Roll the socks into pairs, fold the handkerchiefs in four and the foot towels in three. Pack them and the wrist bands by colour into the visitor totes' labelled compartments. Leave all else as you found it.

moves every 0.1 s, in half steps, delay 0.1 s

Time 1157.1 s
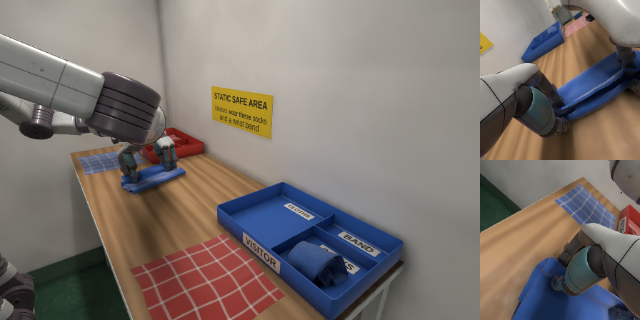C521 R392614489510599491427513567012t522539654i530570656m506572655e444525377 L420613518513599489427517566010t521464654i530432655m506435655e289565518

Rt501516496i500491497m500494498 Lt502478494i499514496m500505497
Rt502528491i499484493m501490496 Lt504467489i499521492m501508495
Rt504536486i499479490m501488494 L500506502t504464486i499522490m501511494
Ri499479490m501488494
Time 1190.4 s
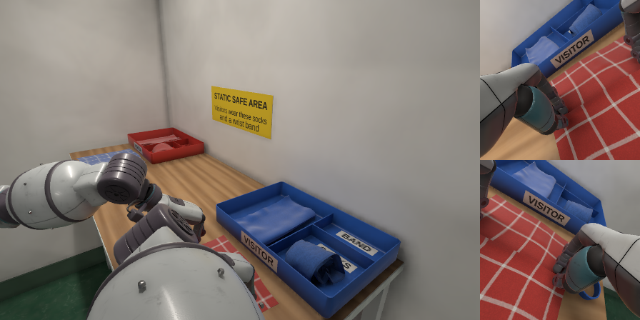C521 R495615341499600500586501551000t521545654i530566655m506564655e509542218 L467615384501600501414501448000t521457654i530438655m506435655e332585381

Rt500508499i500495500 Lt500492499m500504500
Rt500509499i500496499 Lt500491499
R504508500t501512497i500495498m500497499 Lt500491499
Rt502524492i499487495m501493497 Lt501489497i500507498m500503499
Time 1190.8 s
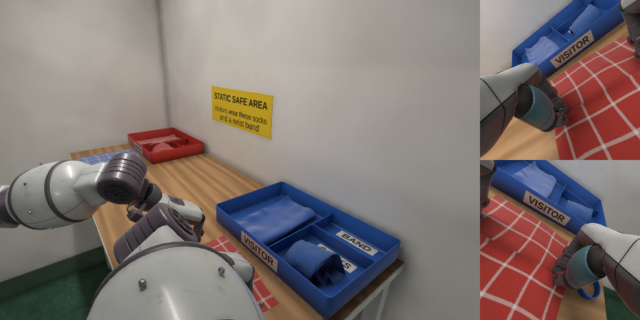C521 R495615341499600500586501551000t521549655i530562654m506561655e509542218 L467615384501600501414501448000t521454655i530436655m506439655e332585381

Rt504533486i498482492m501490495 L500508502t502477492i499515494m500507497
Rt505533484i498479490m501491494 Lt503466485i498523490m501510494
Rt505533485 L500508502t504463484i498524489m501510494
Ri495481491 Lm501508495
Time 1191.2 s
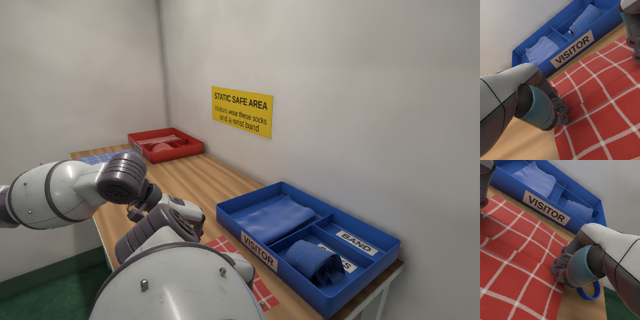C521 R495615341499600500586501551000t520554653i532562655m507558653e509542218 L468615384501600501414501448000t521453654i530437655m506441654e332585381

R500506498t505530486
L498508502
R500508498i498478490 L498510502
Lt505465485
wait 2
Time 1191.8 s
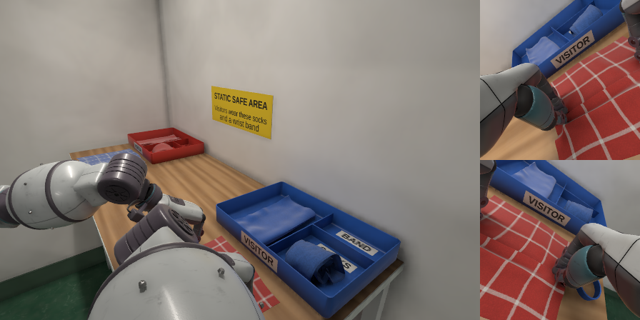C521 R495615341499600500586500551000t520554653i530563655m507559653e509542218 L468615384501600501414501448000t521452654i529437655m506441654e332585381

hold
hold
hold
hold
hold
L498508502
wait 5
R502500498498498500500 L498500502
R502490498 L500492502500498502500
R502476498 L500480502
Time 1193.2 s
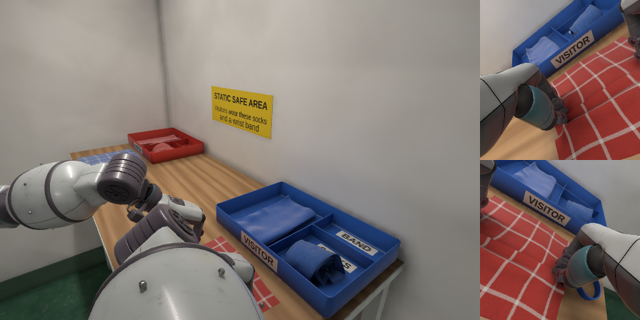C521 R495615341499600500585501552000t520554653i530563655m507559653e509542218 L467615384501600501415501448000t521452654i529437655m506441654e332585381

R502466500500496498500 L500470500500498500500
R502464502 L500464500500496502500
R502464504498496500500 L502464500
R503464504e513482506 L504464502498498502500
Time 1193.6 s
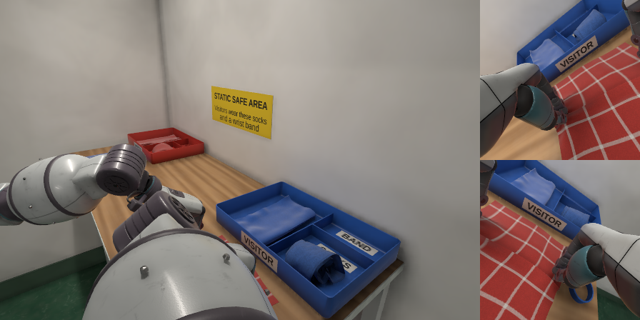C521 R496608341500600500584500554000t520554653i530563655m507559653e511539218 L468608385500600500416500446000t521451654i529437655m506441654e335585381

R505462505t501498500i500502499m499505501e514480504 L503464504
R507462507500498500500e514482504 L505464505500498500500
R509464507t501498500i500501500m499505501 L505464505
R509466507t502514495i500490496m500499499 L507466505500498502500
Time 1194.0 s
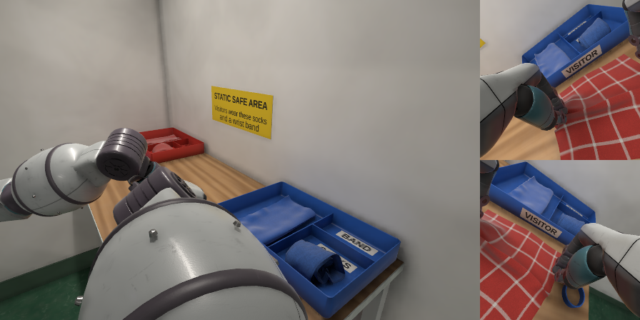C521 R497599343500600500583500555000t520553652i530566655m506561653e513536219 L469600386500600500416500445000t521451654i529437655m506441654e339585383

R511464509500498500500t502512495i500490496m500498499 L509464507
R515468512t501504498i500496498m499500500 L511468507500498502500
R518472514500498500500t501500500i499499500m500501501 L513470512500498500500
R520472517t501500500 L516472514500498500500
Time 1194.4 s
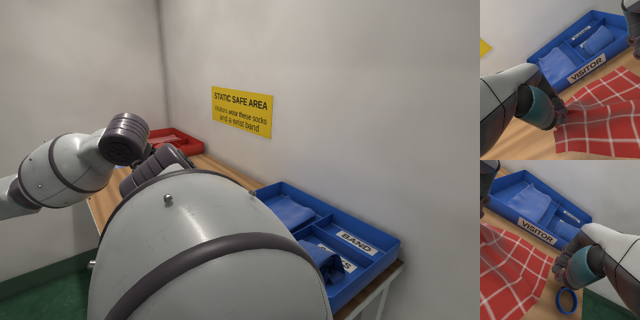C521 R500592345501600500583500556000t520553652i531565654m505563654e515533220 L471593387500600500417500444000t521451654i529437655m506441654e345585385

R520474517500498502500 L518472514500498500500
R524476519e513480512 L522474517
R526478519500498500500i500499499 L524476517500498500500
R526480519500498500500 L524478519500496500500
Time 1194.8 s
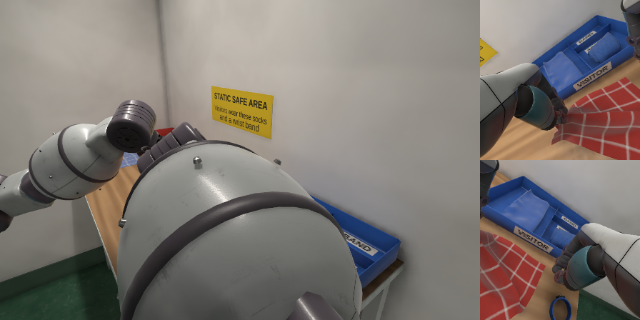C521 R504587348500600499582500557000t520552652i531565655m506564655e518530223 L475587390500600500418500443000t521451654i529437655m506441654e352584387

R526484521500498500500 L524484519
R528484521500498500500m500499499 L526484521
R530488522500498500500 L526486519
R528490520 L526490519500498500500
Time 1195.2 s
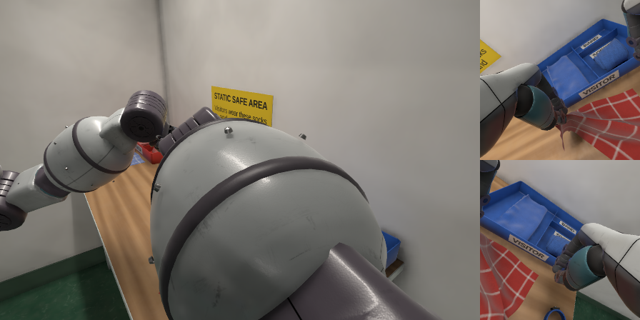C521 R510583353500600499581501558000t520552652i531565655m506563654e519528225 L480583394500600500419500442000t521451654i529437655m506441654e358583389

R524494517 L524494517e525492513
R518496514 L518496514
R513498512 L513498510
R507500505
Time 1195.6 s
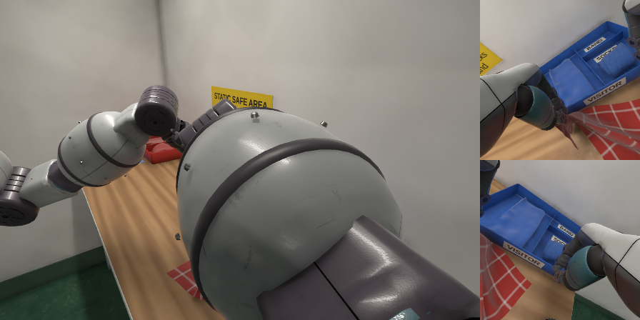C521 R515582356500600499581501559000t520552652i531565655m506563654e520527228 L484582398500600500419500441000t521451654i529437655m506441654e362581391

hold
R500500500 L500500500
hold
R500500500500498500500
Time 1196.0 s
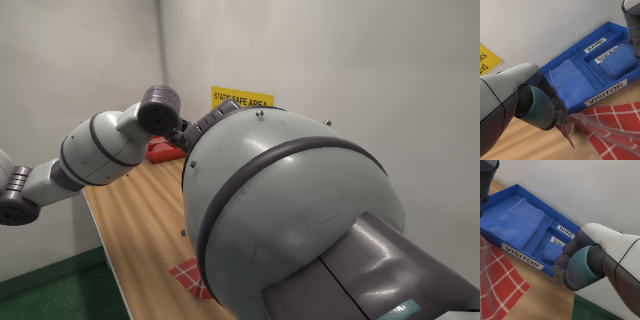C521 R515581357500600499581501559000t520552652i531565655m506563654e520527228 L485582398500600500419500441000t521451654i529437655m506441654e363581391

hold
L500502500
L500504500
hold
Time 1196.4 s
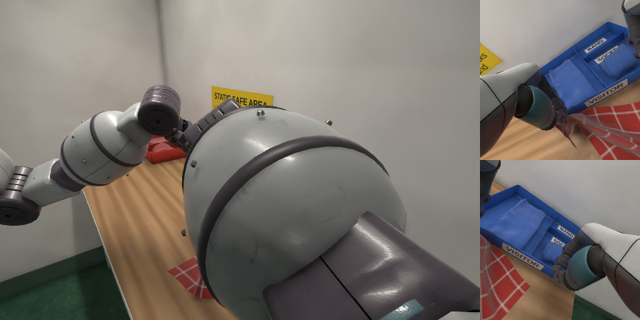C521 R515581357500600499580501559000t520552652i531565655m506563654e520527227 L485582398500600500419500441000t521451654i529437655m506441654e362581391

hold
hold
hold
hold
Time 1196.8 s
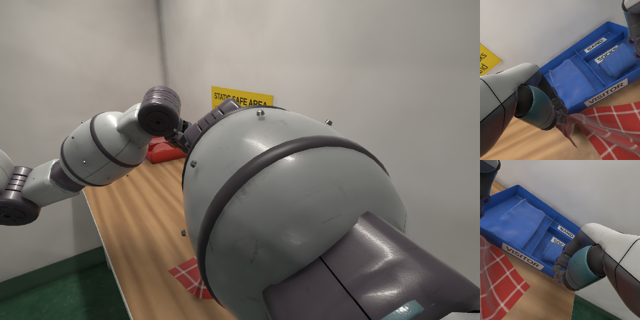C521 R515582356500600499581501559000t520552652i531565655m506563654e520527227 L485582398500600500419500441000t521451654i529437655m506441654e362581391

hold
hold
hold
R488510497500504500500t501501499i500499500e500502502 L500500500500504500500
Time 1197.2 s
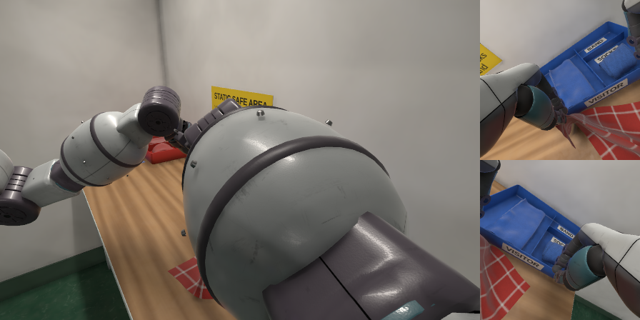C521 R515582356500600499581501559000t520552652i531565655m506563654e520527227 L485582398500600500419500441000t521451654i529437655m506441654e362581391

R477520491500508500500t500493500i501506501m500507501 L500500502500510500500
R465528486500510500500t500479501i500514501m500517502 L498500502500514500500
R460534483500512500500t500471501i500525501m500522501 L496500500500516500500
R454538482500512500500i499519500m500522500 L496500500500518500500
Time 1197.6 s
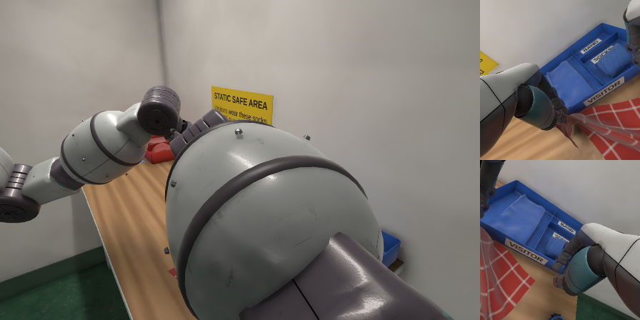C521 R509587354500600500584500554025t520534653i531580656m506579655e518531227 L485582398500600500414500449000t521451654i529437655m506441654e361580393

R452538482500514498500t501488500i499514499m500514499 L498502502500520500500
R455536488500516498500e484534514 L498502502498520500500
R454534494500520500500t501499500e483536524 L496502500498520500500
R455528505500522500500e482540536 L496502500498520500500
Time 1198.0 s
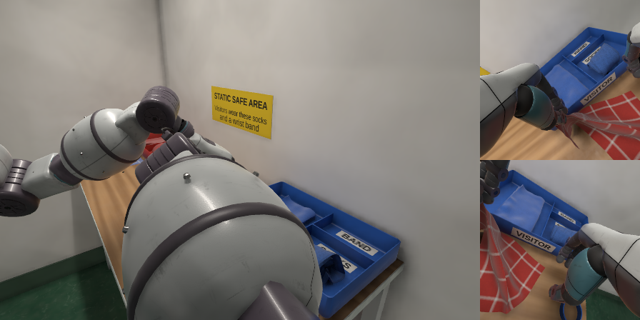C521 R500594351500600500590500543051t521522653i530594655m506593654e514539230 L484582398499600500408500462000t521451654i529438655m506441654e358578397

R455526509498522500500t501501500i500499500 L498502500498520500500
R454524513498524500500i500499500 L498504500500520500500
R454524513498524500500 L498504500500520498500
R456522513500524500500 L498504498498520500500
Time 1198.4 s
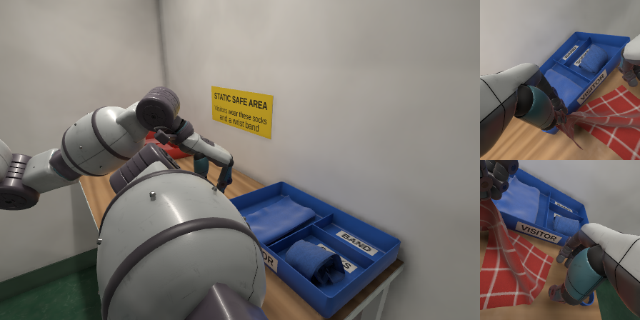C521 R490599354500600500596500527050t521523653i530593655m506593654e509548239 L484583398500600501403500476000t521452654i529438655m506441654e355576401

R460522513498524500500 L496504498498520500500
R466520516498522500500 L498502500500518500500
R470516516498518500500e477526543 L498504500498516500500
R478512513500514498500 L500502500498512500500
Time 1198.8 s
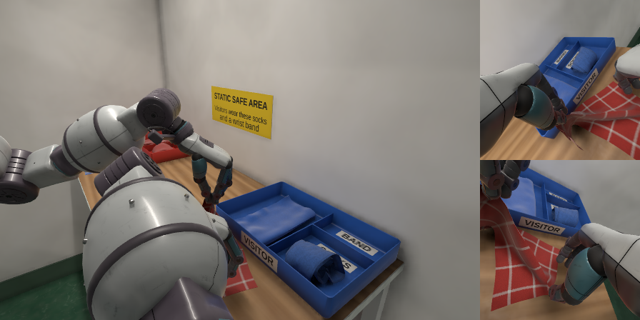C521 R483604357500600500599500512050t522523653i530593655m506593654e503556248 L483584398500600500401500489000t521452654i529438655m506441654e353574404

R485508510500510498500 L500502500500508500500
R492506503 L498502498500504500500
hold
R500498500500500500500 L500498500
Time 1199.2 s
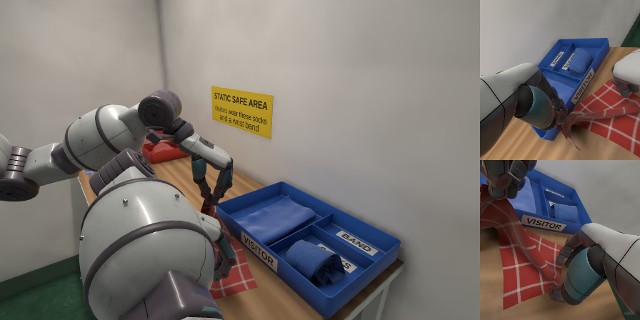C521 R481604358501600500600499507050t522523653i530593655m506593654e501558252 L483584398500600500400500492000t521452654i529438655m506441654e353573405

R500500500
hold
hold
hold
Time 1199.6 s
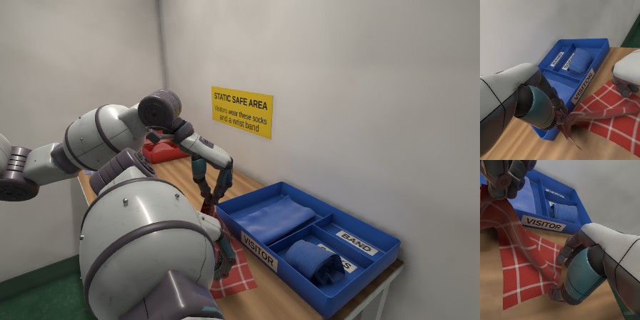C521 R481605358500600500600500507050t522523653i530593655m506593654e501558252 L483584398500600500400500492000t521452654i529438655m506441654e353573405

hold
hold
Ri500499500
R502504502500502500500t500503500i500496500m500496500
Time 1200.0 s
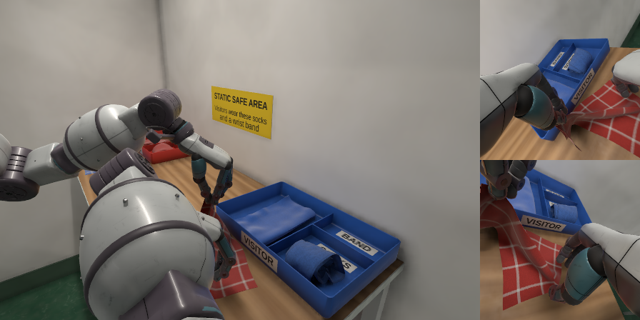C521 R481604358500600500600500507050t522523653i530593655m506593654e501558252 L483584398500600500400500492000t521452654i529438655m506441654e353573405

R503510504500506500500t500507500i500494500m500495500
R505514509500508500500t500510500i500494500m500495500
R505516511500510500500t500504500i500494500m500495500
R507518511500510500500t500503500m500495500
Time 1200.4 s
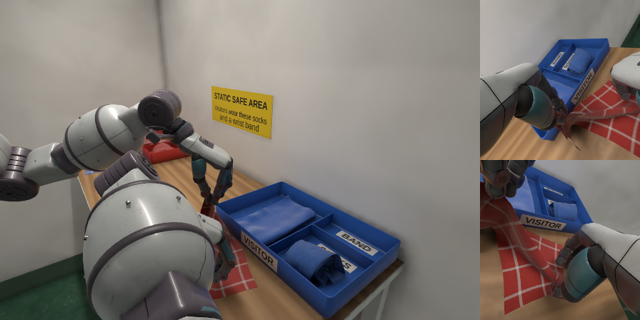C521 R482607359500600500600500502035t522531653i530585655m506587654e499560253 L483584398500600500400500492000t521452654i529438655m506441654e353573405

R505522509500508500500m500499500
R503524504500506500500t500510498i500493498m500497499
R502526502500504500500t500501500i500499500m500499500
R502522502t500502500i500498500m500498500e498504502
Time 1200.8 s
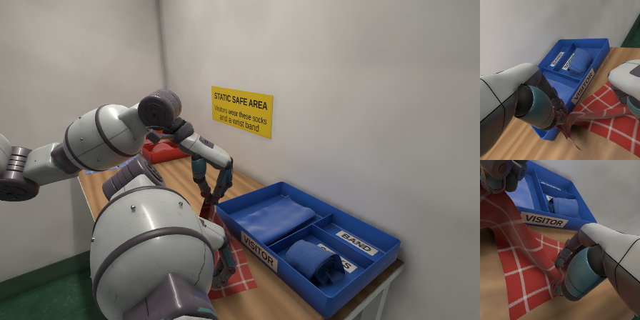C521 R482612361500600500600500497025t522536652i530580654m506583654e497562254 L483584398500600500400500492000t521452654i529438655m506441654e353573405

R502516502t500497501i500503501m500500501e502500502
hold
hold
Rt500499500i500501500
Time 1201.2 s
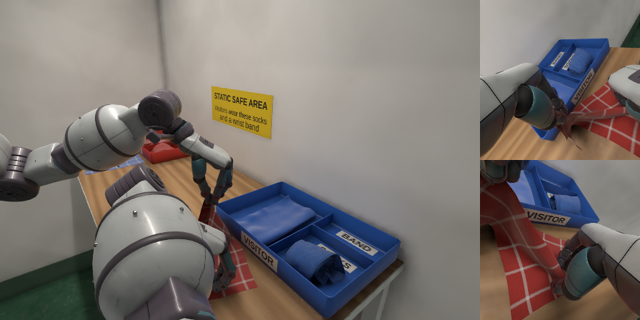C521 R483614361500600500600500497029t522534653i530582655m506583655e497562255 L483584398500600500400500492000t521452654i529438655m506441654e353573405

hold
hold
hold
R500502500
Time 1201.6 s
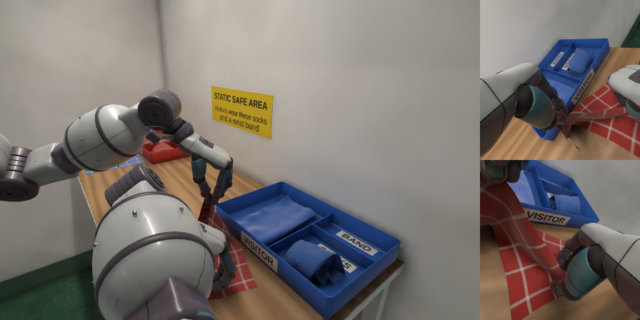C521 R483614361500600500600500497030t521533653i530583655m506583655e497562255 L483584398500600500400500492000t521452654i529438655m506441654e353573405

R500504500
R500504500
R500504500
R500504500
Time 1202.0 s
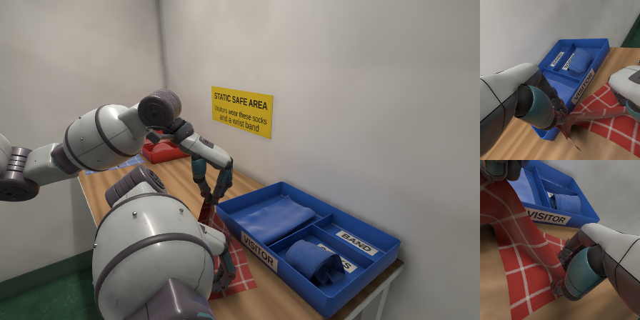C521 R483615361500600500600500497030t521533653i530583655m506583655e497562255 L483584398500600500400500492000t521452654i529438655m506441654e353573405

R500504500
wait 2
Rt500502500i500498500m500496499
Rt500504500i500495500m500494500
Rt500504500
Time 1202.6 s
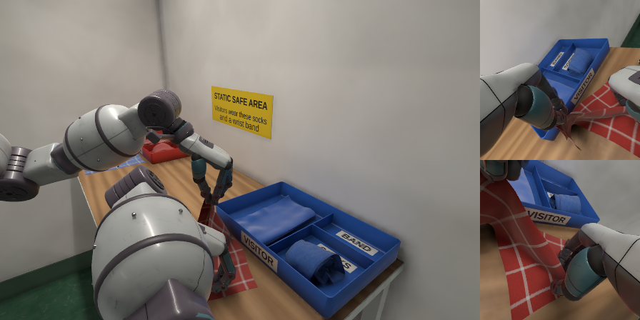C521 R483615361500600500600500497027t522534653i530582655m506581654e497562255 L483584398500600500400500492000t521452654i529438655m506441654e353573405

Rt500504500i500495500m500495500
Rt500504500i500495500m500494500
Ri500495500m500494500
Rt500504500i500495500m500495500
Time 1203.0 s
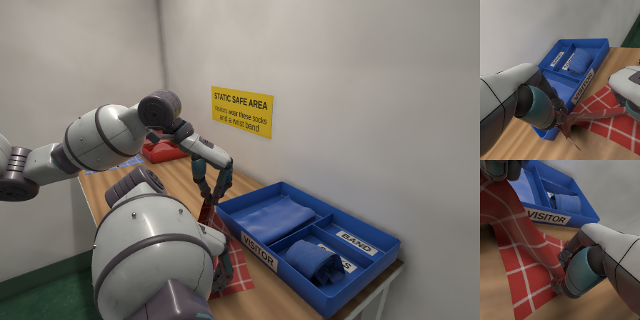C521 R483615361500600500600500497015t522539653i530575655m506574655e497562255 L483584398500600500400500492000t521452654i529438655m506441654e353573405

Rt500504500i500495500m500494500
Rt500504500i500495500m500494500
Rt500504500i500495500m500494500
Rt500504500i500495500m500494499
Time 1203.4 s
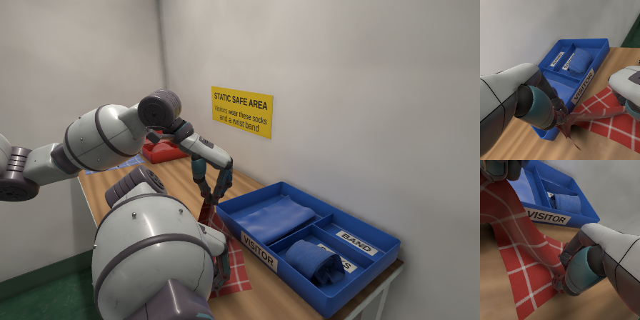C521 R483615361500600500600500497004t522543653i530569655m506567655e497562255 L483584398500600500400500492000t521452654i529438655m506441654e353573405

Rt500505500i500495500m500494499
Rt500506500i500494500
Rt500506500i500495499m500498500
Rt500506498
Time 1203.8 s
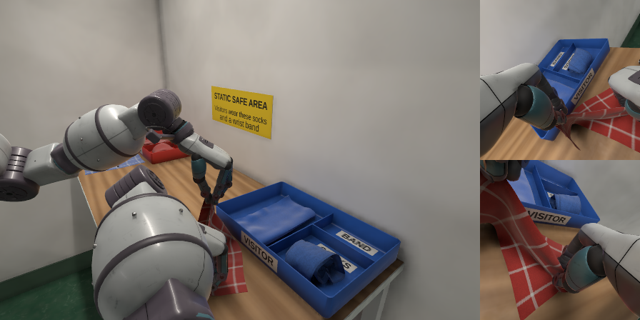C521 R483615361500600500600500497000t522545654i530564655m505562655e497562255 L483584398500600500400500492000t521451654i529438655m506441654e353573405

Rt501518493i499487495m501494497
Rt503530488i498480492m501490495
Rt504535485i498477489m501489494
hold
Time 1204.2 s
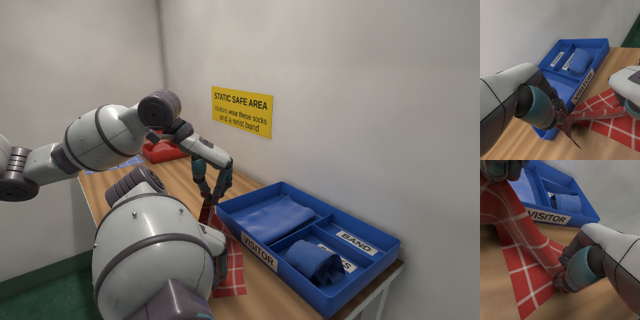C521 R483615361500600500600500497000t522546654i530563655m505559654e497562255 L483584398500600500400500492000t521451654i529438655m506441654e353573405

R500502498
hold
R500504500
hold
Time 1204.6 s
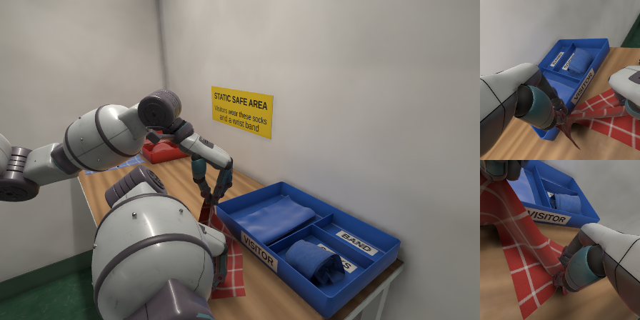C521 R483615361500600500600500497000t522547654i531564655m505558653e497562255 L483584398500600500400500492000t521451654i529438655m506441654e353573405

hold
hold
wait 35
R507498495500496500500 L500498500500498500500
R513488492500492500500 L500498500500496500500
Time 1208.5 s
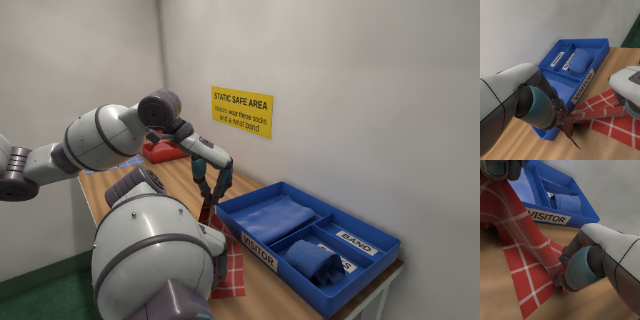C521 R483615361500600500600500497000t522547653i531564655m505558653e497562254 L483584398500600500400500492000t521451654i529438655m506441654e353573405

R522478487500488500500 L500496500500492500500
R524472485500486500500 L500496500500490500500
R526472487500482500500 L500496500500488500500
R526470489500482502500 L502498500500488500500
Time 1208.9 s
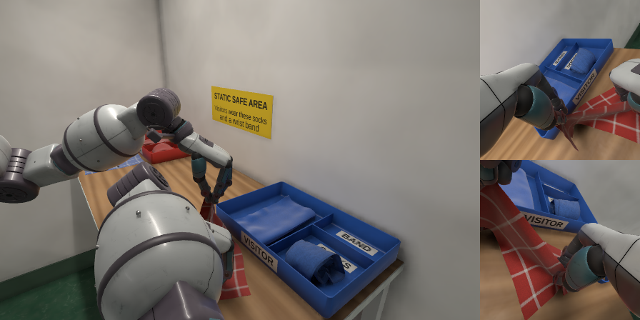C521 R487610358501600500600499506000t522548653i531564655m505558653e502557248 L483583398500600500401500486000t521451654i529438655m506441654e353574403

R527472491500482502500e532464472 L502498500500488500500
R529474495500480500500 L502498500500488500500
R531476498500480500500 L502498500502488500500
R527476497502482500500 L502498500502488500500
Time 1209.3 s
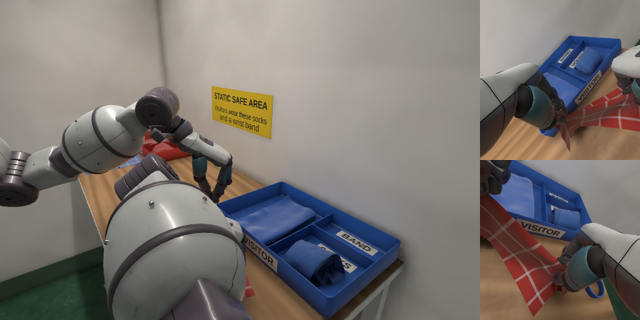C521 R493604357501600499598500520000t522548653i531564655m505558653e508550243 L484582398500600500403500477000t521451654i529438655m506441654e355576401

R527476497502482500500 L502498498500488500500
R527476497500482502500 L502498498500488500500
R528476499500480502500 L502498500500486500500
R530476500502480500500 L502498500500488502500
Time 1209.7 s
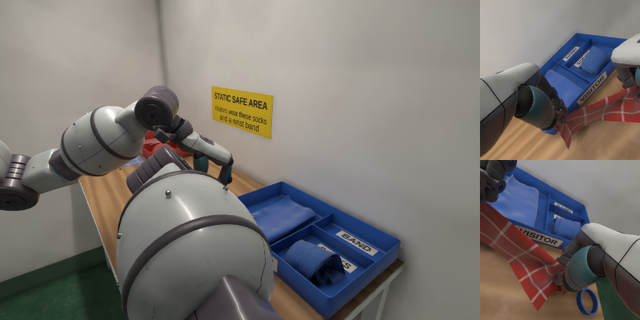C521 R498599356500600499594500533000t522548653i531564655m505558653e512544238 L484582398500600500405500469000t521451654i529438655m506441654e356577399

R528478501502482500500 L502498500502488502500
R528480503500482500500 L502498500502488500500
R528480505500482500500e518466484 L502498500500488500500
R527482507500482500500 L502498500500486500500
